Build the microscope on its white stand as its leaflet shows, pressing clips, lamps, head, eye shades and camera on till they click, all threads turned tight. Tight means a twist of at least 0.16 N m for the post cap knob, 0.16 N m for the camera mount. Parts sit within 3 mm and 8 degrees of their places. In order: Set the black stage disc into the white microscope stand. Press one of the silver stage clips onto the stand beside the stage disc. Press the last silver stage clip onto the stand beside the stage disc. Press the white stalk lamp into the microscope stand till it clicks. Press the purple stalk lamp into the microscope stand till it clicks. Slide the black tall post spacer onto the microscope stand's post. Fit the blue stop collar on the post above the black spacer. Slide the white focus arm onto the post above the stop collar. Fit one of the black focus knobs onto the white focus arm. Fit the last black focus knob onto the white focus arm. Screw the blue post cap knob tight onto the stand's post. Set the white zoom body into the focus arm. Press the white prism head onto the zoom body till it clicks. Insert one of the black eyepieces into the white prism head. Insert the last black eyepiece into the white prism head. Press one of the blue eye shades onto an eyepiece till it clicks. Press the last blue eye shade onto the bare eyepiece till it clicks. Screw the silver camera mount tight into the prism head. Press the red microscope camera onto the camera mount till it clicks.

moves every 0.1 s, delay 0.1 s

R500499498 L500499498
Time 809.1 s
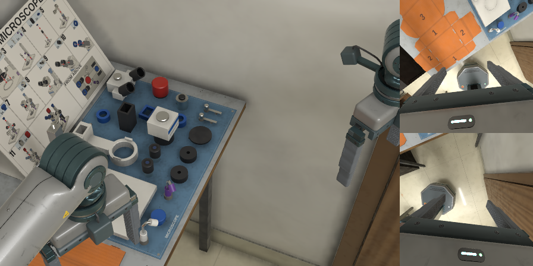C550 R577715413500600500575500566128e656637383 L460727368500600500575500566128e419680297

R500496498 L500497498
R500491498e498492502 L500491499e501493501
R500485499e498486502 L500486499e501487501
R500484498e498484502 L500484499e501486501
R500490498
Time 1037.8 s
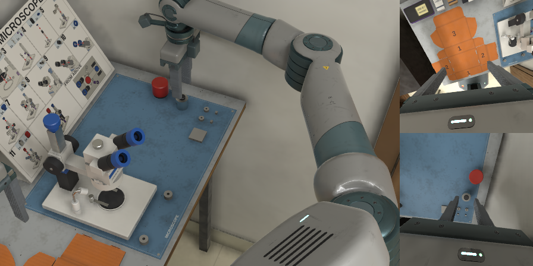C550 R489777517500600500538500592047e558706466 L416723373500600500554500584128e396676292

hold
hold
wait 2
R500504498
R500511498
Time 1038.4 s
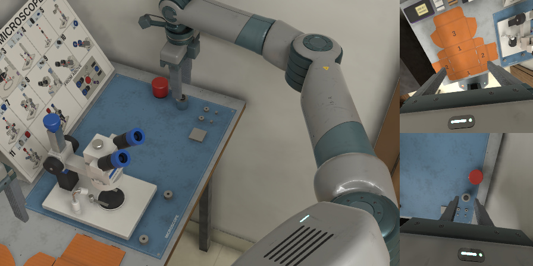C550 R489777517500600500538500592047e558706466 L416723373500600500554500584128e396676292

R500522498
R500529498
R501528498
R501521499
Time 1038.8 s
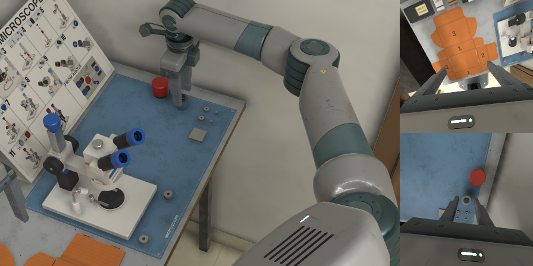C550 R489786517500600500538500592047e557710465 L416723373500600500554500584128e396676293

R500511499
R500504498
hold
R500499498500500500460
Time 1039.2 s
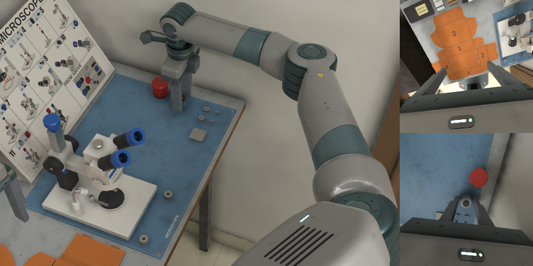C550 R489789517500600500538500592047e557711465 L416723373500600500554500584128e396676292

R500499499500500500460
R500498499500500500460
R500498499500500500490
R500498499500500500490
R501498498500500500490
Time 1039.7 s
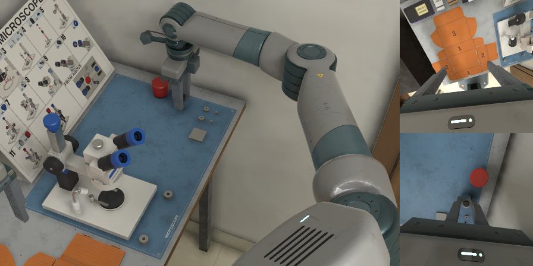C550 R489789517500600500538500592030e556711465 L416723373500600500554500584128e396676293

hold
hold
hold
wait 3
R500492498
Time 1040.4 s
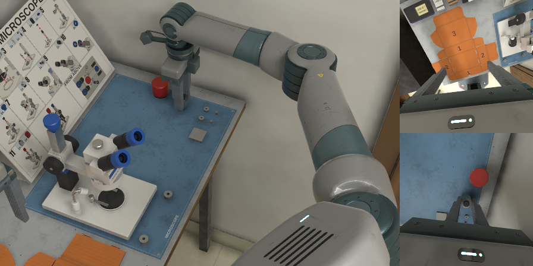C550 R489789517500600500538500592030e557711465 L416723373500600500554500584128e396676293

R498484496
R494470489e500487502
R489460478e502482503
R484452466
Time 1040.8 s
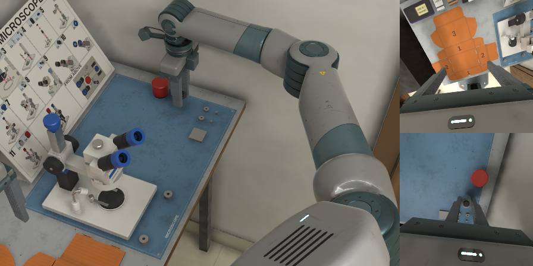C550 R487782514500600500538500592030e558708466 L416723373500600500554500584128e396676292

R480450457
R476451452
R474452449
R473454447499499501500
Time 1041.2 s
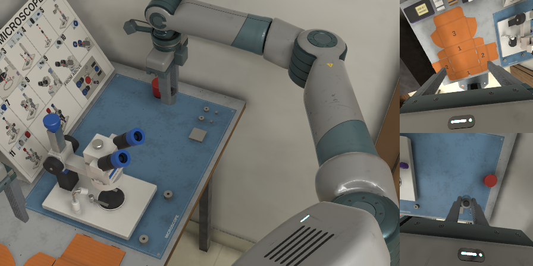C550 R480766500500600501538500592030e559702466 L416723373500600500554500584128e396676292

R473455446
R473456445
R472457444e475485500
R472458444500500500500
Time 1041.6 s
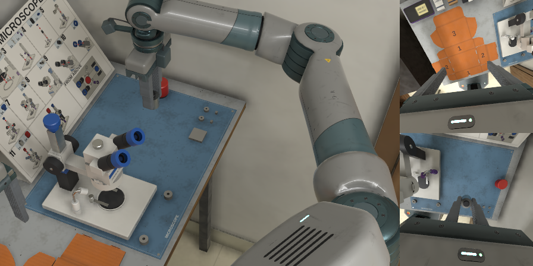C550 R471752482499600500537500593030e555698467 L416723373500600500554500584128e396676293

R471458444
R471459444
R471460443e465477495 Le500500502
R471462443e466469494
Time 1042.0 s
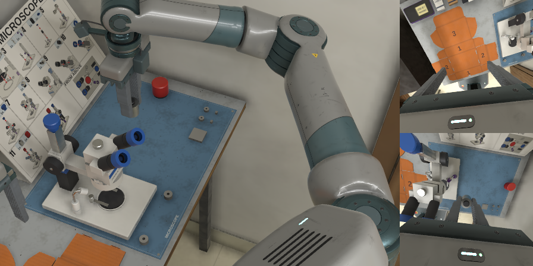C550 R461739464499600501538500593030e545693466 L416723373500600500554500584128e396676293

R471465442e464465492
R472473443e465474491
R474482447e464484490
R481495462500499500500e475496493
